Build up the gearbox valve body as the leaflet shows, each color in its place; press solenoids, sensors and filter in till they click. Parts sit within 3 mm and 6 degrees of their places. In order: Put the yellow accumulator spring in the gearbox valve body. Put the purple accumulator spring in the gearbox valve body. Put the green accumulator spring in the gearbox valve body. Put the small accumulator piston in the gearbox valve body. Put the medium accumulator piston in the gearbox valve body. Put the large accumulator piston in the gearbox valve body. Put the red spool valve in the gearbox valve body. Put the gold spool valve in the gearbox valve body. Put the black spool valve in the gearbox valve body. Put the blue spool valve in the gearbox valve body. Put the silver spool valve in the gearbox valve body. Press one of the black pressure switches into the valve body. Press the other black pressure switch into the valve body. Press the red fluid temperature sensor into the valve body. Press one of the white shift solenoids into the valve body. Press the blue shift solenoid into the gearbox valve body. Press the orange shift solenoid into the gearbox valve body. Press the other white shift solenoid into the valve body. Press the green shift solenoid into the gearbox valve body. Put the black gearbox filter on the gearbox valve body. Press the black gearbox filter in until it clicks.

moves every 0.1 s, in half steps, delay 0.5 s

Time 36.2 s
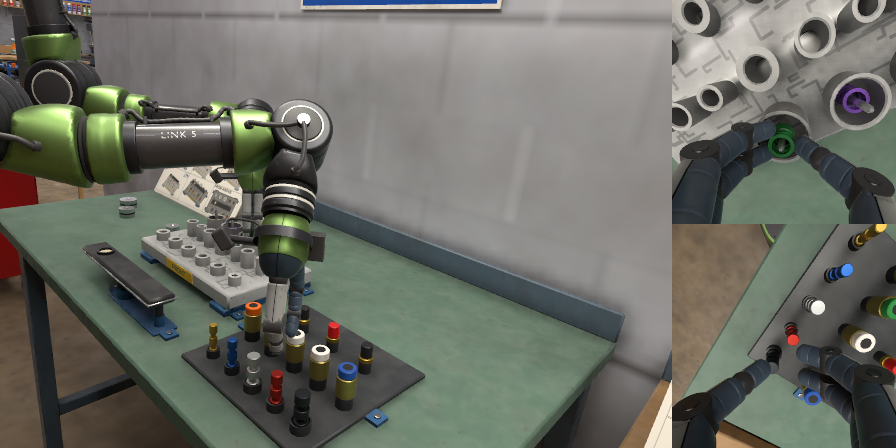C518 R487580379500600500508500600022t500480645i512519646m488519646e404523376 L461590497504600495481506598016t500517645i512484647m488484647e376523480

L498498501t500511502m500496500
L499480503t500512502i500496501m500501500
L496462506t500512502i500501500m500503500
L485456512501498502500t500506501i500503500
L467460521501496502500t500501500i500498500m500496500
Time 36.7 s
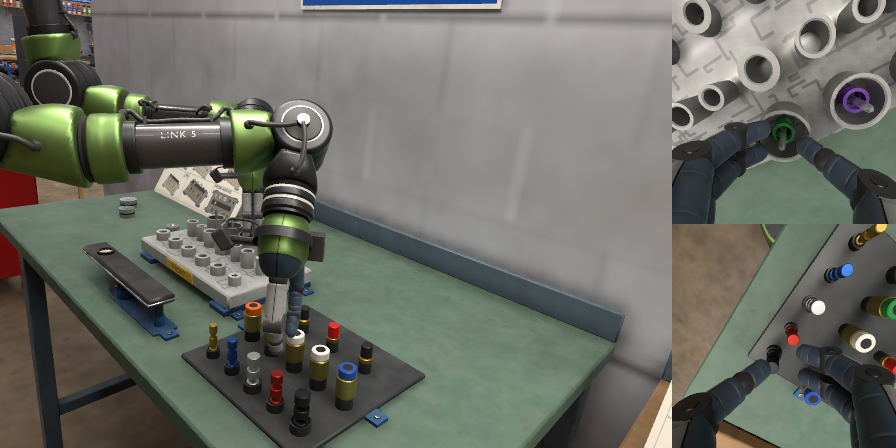C518 R487580379500600500508500600022t500480645i512519646m488519646e404523376 L461589496504600495481506598025t500520644i512479646m488477646e376523480

L441470537503492503500t500498499
L420478554505488502500m500496500
L404490564506486504500
L397498568505486502500
L398510570503484503500
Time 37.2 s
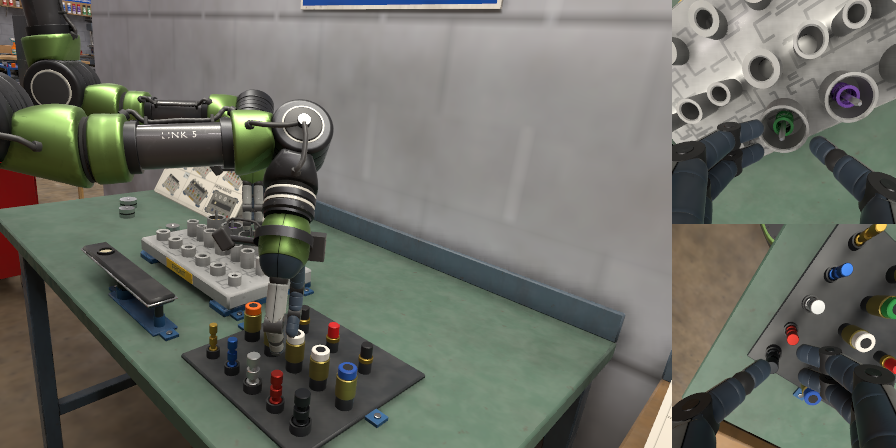C518 R488580379500600500508500600022t500480645i512519646m488519646e405523376 L460585497503600495481506598040t500532646i512475646m488476646e375524480

L399520572503484503500
L403532571503484503500
L404538568503486501500
L406546567500484500500
L406550567500484500500
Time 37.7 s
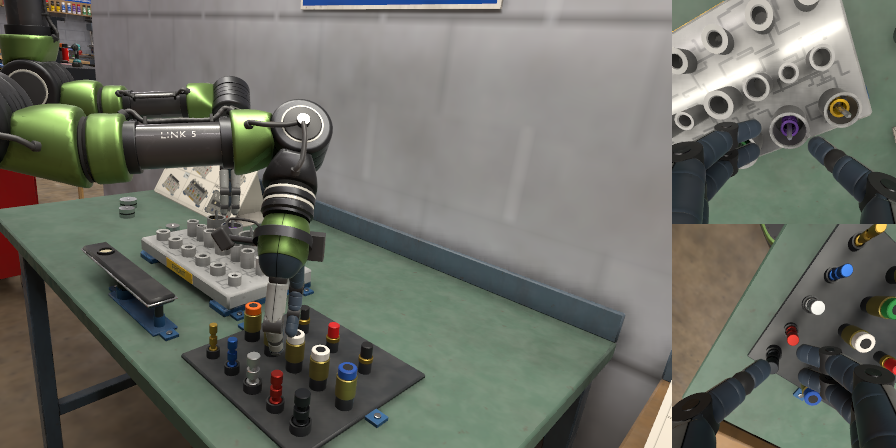C518 R487580379500600500508500600022t500480645i512519646m488519646e404523376 L446581507502600497473503596041t500530645i512472646m488472646e362524480

L409554566500484500500
L418556561500484500500
L434554546500488500500
L454548532500492500500
L475532518503496501500
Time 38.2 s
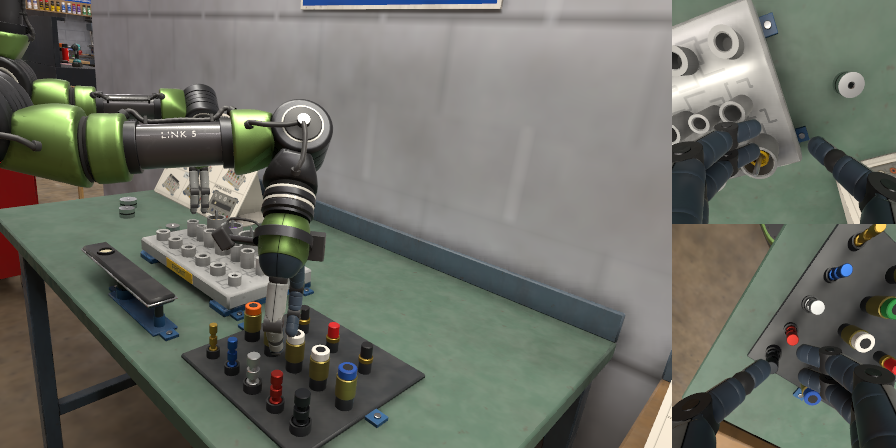C518 R487580379500600500508500600022t500480645i512519646m488519646e405523376 L425586522501600498463502593041t500530645i512472646m488472646e350523474

hold
hold
hold
hold
L497512499
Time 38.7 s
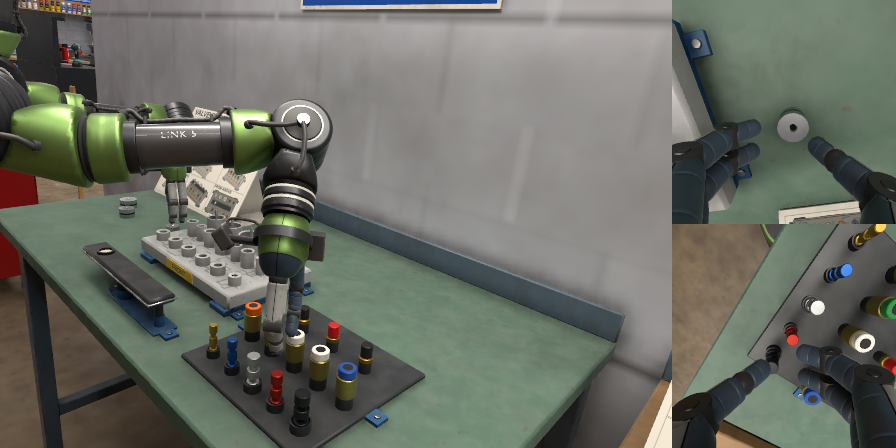C518 R487580379500600500508500600022t500480645i512519646m488519646e405523376 L407599536501600497452504588041t500530645i512472646m488472646e349523469

L498522501499498498500
L498528501
L498526501
hold
hold
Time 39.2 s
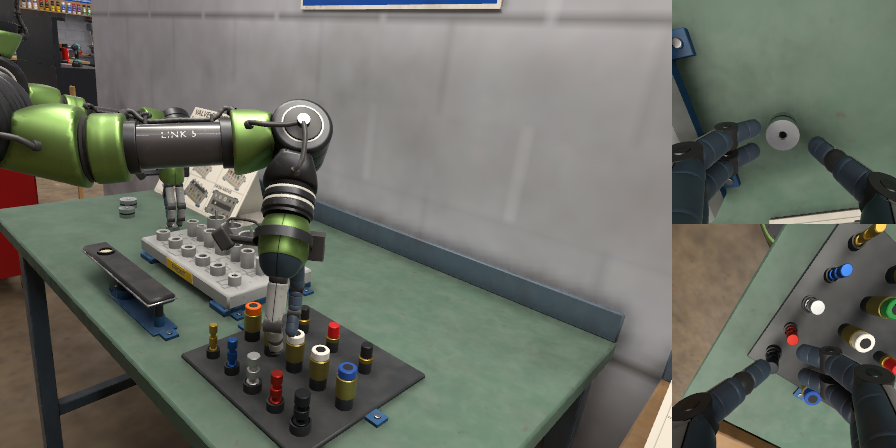C518 R487580379500600500508500600022t500480645i512519646m488519646e405523376 L405601537501600498451502587041t500530645i512472646m488472646e350523469

hold
L499500498t500497500i500504500m500504500
Lt500496500i500505500m500505500
Lt500496500
Lt500496500i500505500m500505500
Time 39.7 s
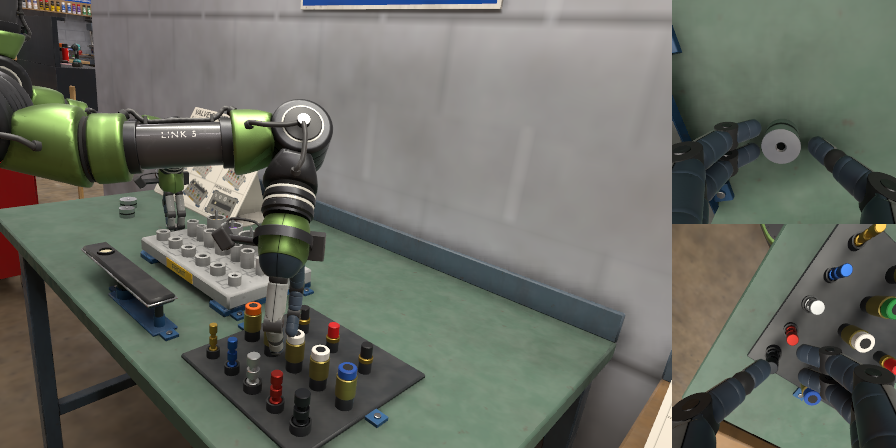C518 R487580379500600500508500600022t500480645i512519646m488519646e405523376 L405606537501600498451503587041t500530645i512472646m488472646e351523469

Lt500496500i500505500m500505500
Lt500496500i500505500
Lt500496500i500505500m500505500
Lt500498500i500501500m500502500
Lt500493498i500505498m500505498
Lt500489496i500508497m500508497
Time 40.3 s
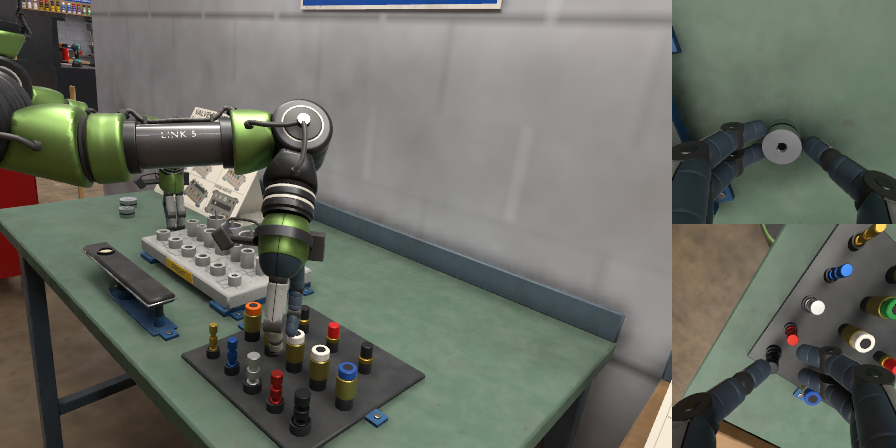C518 R487580379500600500508500600022t500480645i512519646m488519646e405523376 L405606537502600498451503587031t500525645i512477646m488477646e351523470

L498496501t500488496i500509497m500509497
L503478497t500487496i500510497m500510497
L510458492
L528436483t500488496
L546424474503500501500
L562418466
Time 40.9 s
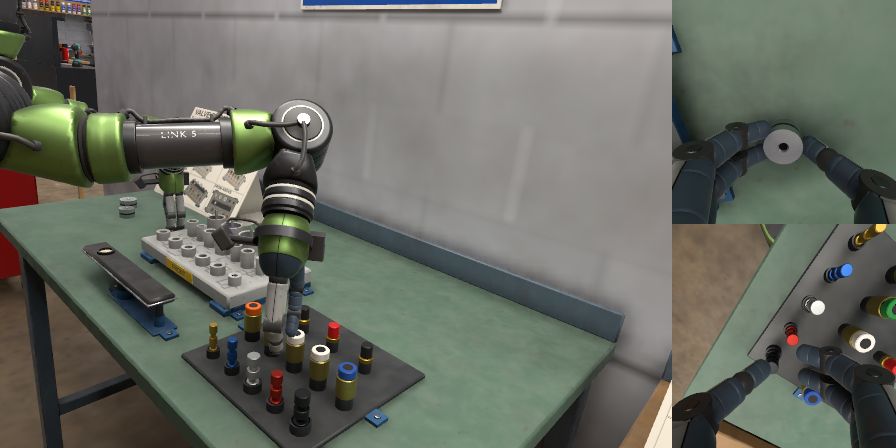C518 R487580379500600500508500600022t500480645i512519646m488519646e405523376 L405606537502600498451503587026t500523645i512480646m488480646e351523470

L571420461
L576424459
L580432457
L582446456
L578464458497500499500
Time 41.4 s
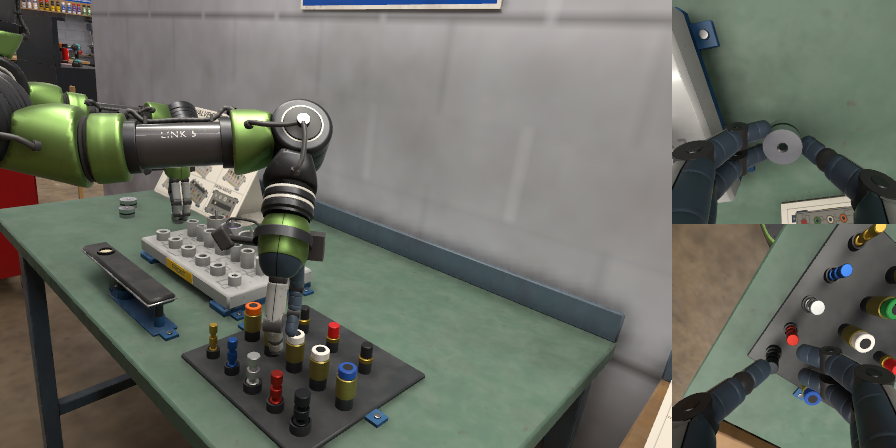C518 R487580379500600500508500600022t500480645i512519646m488519646e405523376 L411595534501600499451502587025t500522645i512480646m488480646e350523470

L562484466
L544500475496500500500
L524506485
hold
hold
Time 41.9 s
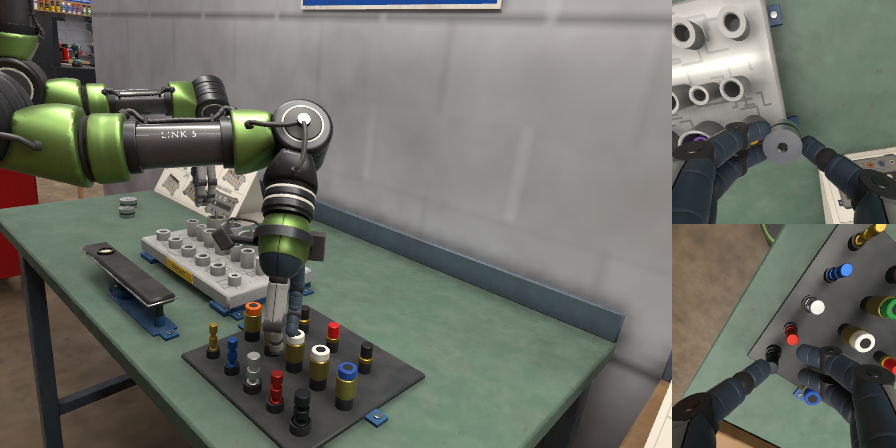C518 R488580379500600500508500600022t500480645i512519646m488519646e405523376 L428581525501600500451501587025t500522645i512480646m488480646e355524476

hold
hold
L500502500499500498500
L499508498500500496500
L499512498
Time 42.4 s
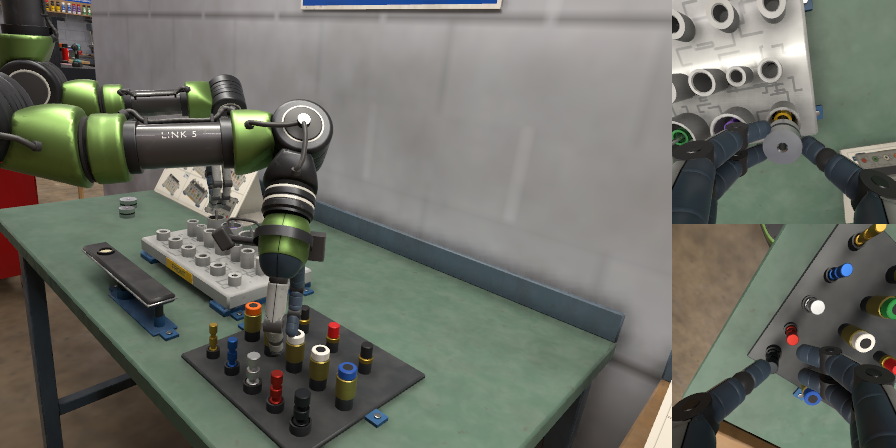C518 R487580379500600500508500600022t500480645i512519646m488519646e404523376 L436581521501600498451503587025t500522645i512480646m488480646e362524479

L497514499
L497512499
L497512499
L497512499
L498514501
L498514501
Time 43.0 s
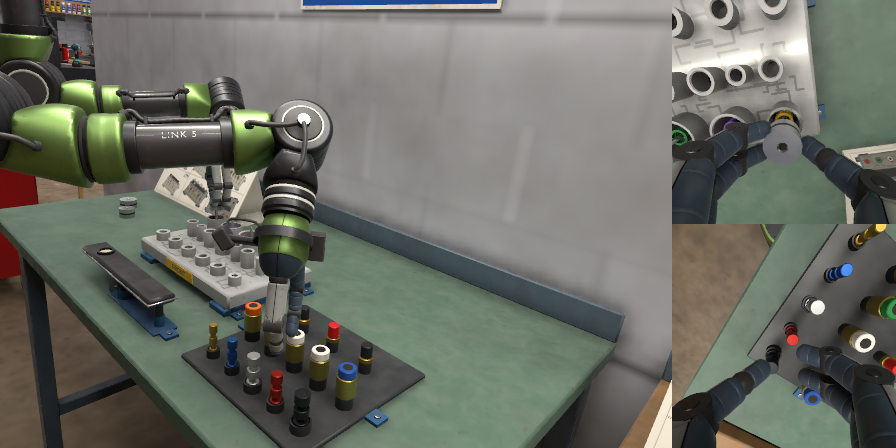C518 R488580379500600500508500600022t500480645i512519646m488519646e405523376 L436582521503600498451503587025t500522645i512480646m488480646e361524479

L498512501
L497512499
L497512499
L499514498
L500512500
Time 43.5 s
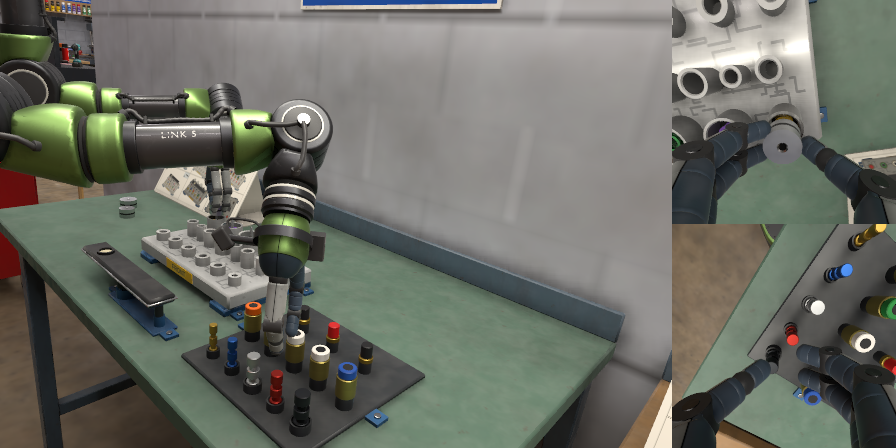C518 R487580379500600500508500600022t500480645i512519646m488519646e405523376 L436585521503600498451504587025t500522645i512480646m488480646e361524479

L500508500
hold
hold
L497500499t500492498i500508498m500508498
Lt500497499i500503499m500503499
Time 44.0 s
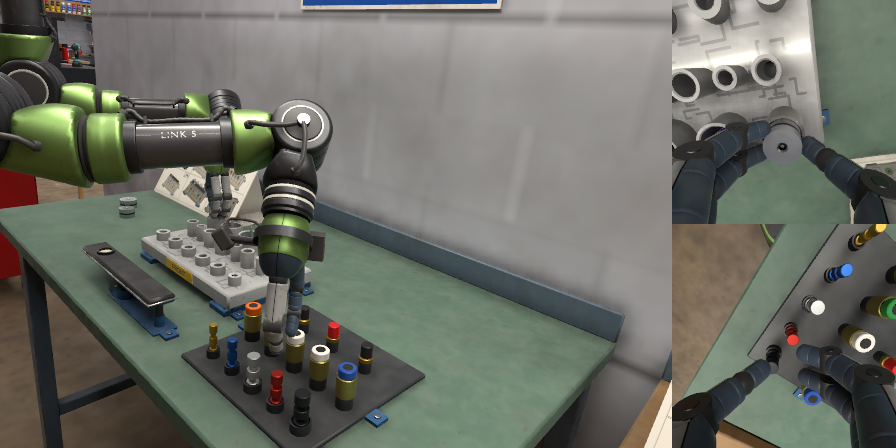C518 R487580379500600500508500600022t500480645i512519646m488519646e405523376 L436589521503600498451503587025t500522645i512480646m488480646e361524479

Lt500501500i500499500m500499500
Lt500502500i500498500m500498500
Lt500503500i500496500m500497500
Lt500504500i500495500m500496500
Lt500506500i500493500m500493500
Lt500504500m500495500
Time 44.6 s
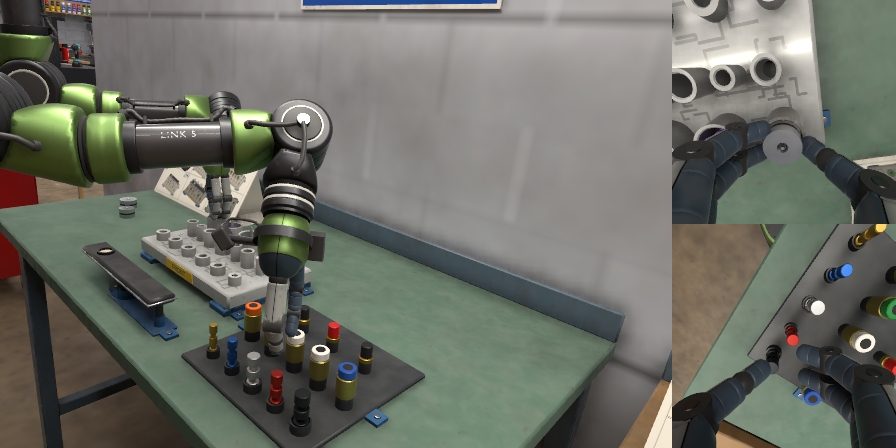C518 R487580379500600500508500600022t500480645i512519646m488519646e405523376 L436589521503600498451504587026t500523645i512480646m488479647e362524479

hold
hold
L498496501
L496478501
L491460505
L467456519
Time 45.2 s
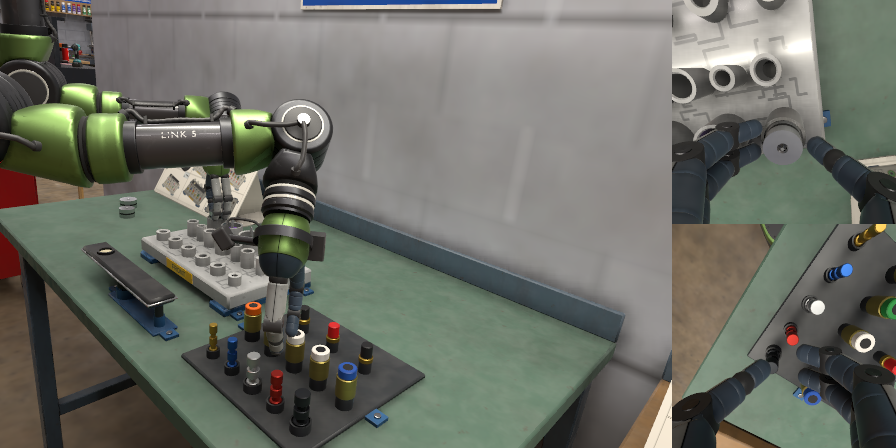C518 R487580379500600500508500600022t500480645i512519646m488519646e405523376 L436589521503600498451504587040t500529645i512472647m488472647e362524479

L439466536501502502500t500503500i500497500m500497500
L411484553
L395500563m500497500
L387514568503500503500
L385522569
L387528568
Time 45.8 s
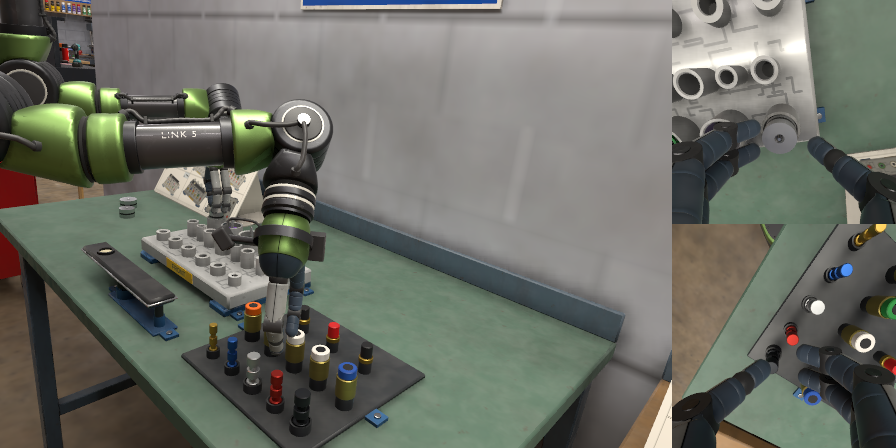C518 R488580379500600500508500600022t500480645i512519646m488519646e405523376 L435584522503600498451504587041t500529645i512471647m488472647e360524479

L387532568
L387536568
L387536570
L386538571501500502500
L387536570
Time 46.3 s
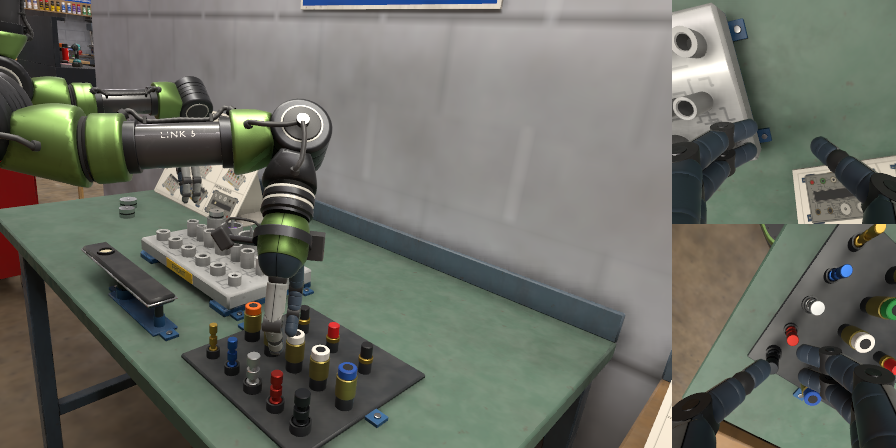C518 R487580379500600500508500600022t500480645i512519646m488519646e405523376 L413584535502600498451503587046t500532645i512469647m488469647e350523471

L389538567
L396536565
L413536554
L434534540500500500500
L462524523
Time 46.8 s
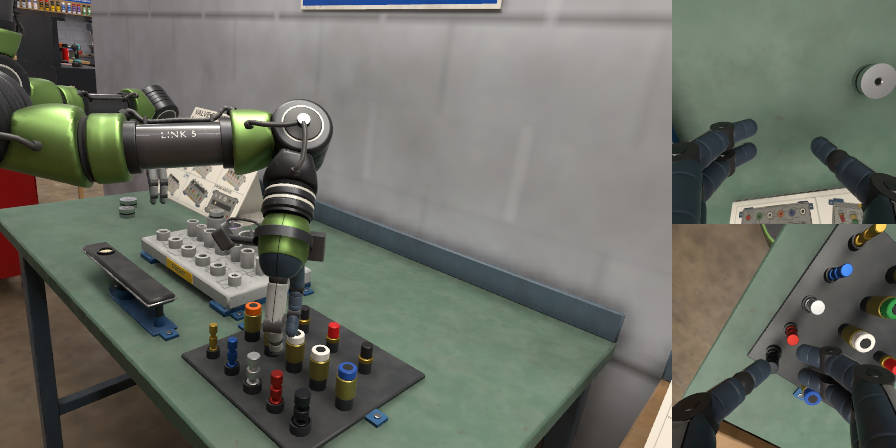C518 R487580379500600500508500600022t500480645i512519646m488519646e405523376 L392591549502600498451503587047t500532645i512469647m488469647e353522463

hold
L494502502
hold
hold
L497510499503500501500
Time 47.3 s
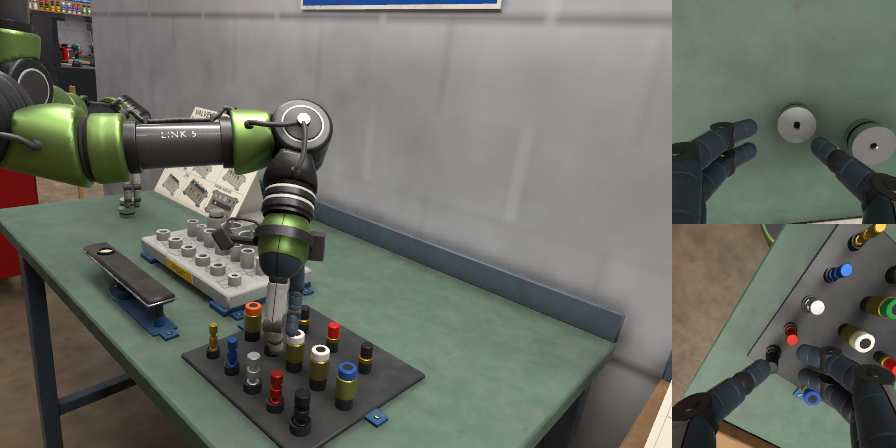C518 R487580379500600500508500600022t500480645i512519646m488519646e405523376 L369600563502600497451503587047t500532645i512469647m488469647e360523467

L497522499
L497526499
L497524499
hold
hold
hold
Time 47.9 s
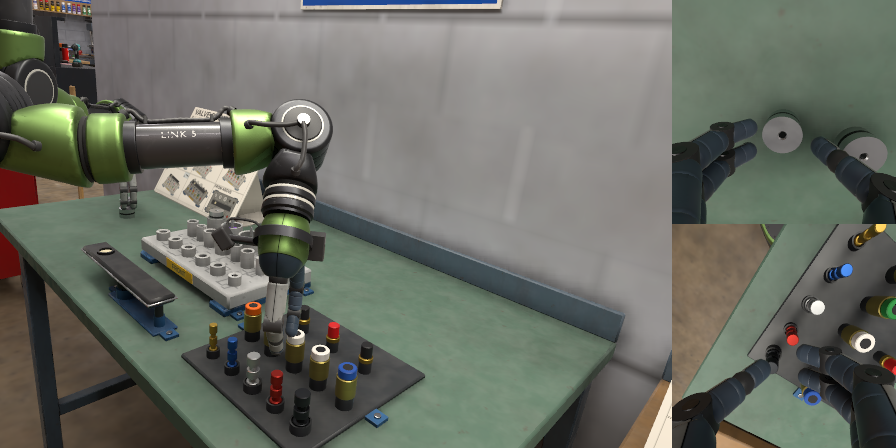C518 R487580379500600500508500600022t500480645i512519646m488519646e405523376 L367602564501600497451503587047t500532645i512468647m488469647e361524468

L499500498t500497500i500504500m500504500
Lt500496500i500505500m500505500
Lm500505500
Lt500496500i500505500m500505500
Lt500496500i500505500m500505500
